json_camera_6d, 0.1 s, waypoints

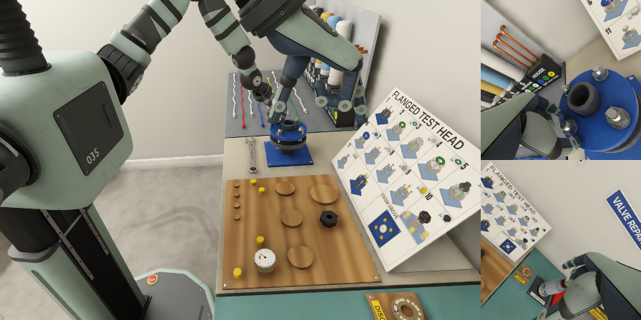R 89 -51 307, 5 81 59, 99 3 -13, 61, tips 13 -11 103, 13 89 104, 5 37 62, -9 34 56. L 132 -141 953, 6 80 59, -84 37 -41, 21, tips 14 -16 104, 13 -64 105, 5 -36 61, -8 -34 53. Base. Camera 573, -6 -80 -59
{"right": {"position": [0.089, -0.051, 0.307], "rotation": [0.121, -0.591, 0.798, 0.991, 0.028, -0.129], "gripper": 0.061, "thumb": [0.013, -0.011, 0.103], "index": [0.013, 0.089, 0.104], "middle": [0.005, 0.037, 0.062], "ring": [-0.009, 0.034, 0.056]}, "left": {"position": [0.132, -0.141, 0.953], "rotation": [0.542, 0.470, -0.696, -0.838, 0.366, -0.405], "gripper": 0.021, "thumb": [0.014, -0.016, 0.104], "index": [0.013, -0.064, 0.105], "middle": [0.005, -0.036, 0.061], "ring": [-0.008, -0.034, 0.053]}, "base": [0.000, 0.000, 0.000]}

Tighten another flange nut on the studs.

{"right": {"position": [0.089, -0.050, 0.306], "rotation": [0.121, -0.592, 0.797, 0.991, 0.028, -0.129], "gripper": 0.060, "thumb": [0.013, -0.011, 0.103], "index": [0.013, 0.088, 0.104], "middle": [0.005, 0.036, 0.063], "ring": [-0.008, 0.034, 0.056]}, "left": {"position": [0.131, -0.163, 0.938], "rotation": [0.538, 0.472, -0.699, -0.841, 0.363, -0.401], "gripper": 0.019, "thumb": [0.013, -0.019, 0.104], "index": [0.013, -0.061, 0.105], "middle": [0.005, -0.036, 0.062], "ring": [-0.008, -0.034, 0.055]}, "base": [0.000, 0.000, 0.000]}
